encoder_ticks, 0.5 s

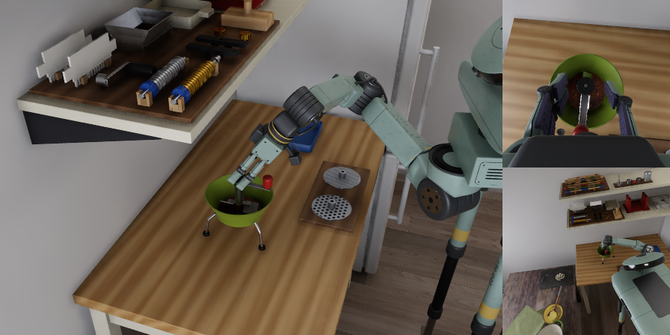R joints 59 108 -62 116 -94 95 -110, 733 1 193, 56 -10 -82, -18 -98 0, 61. Torso joints 555. Base. Camera 638 1049 945, 6 -82 -57, -100 -7 0
2722,3279,1345,3370,976,3125,797,61,555,0,0,2048

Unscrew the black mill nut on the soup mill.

2723,3270,1331,3378,962,3115,800,49,556,0,0,2048
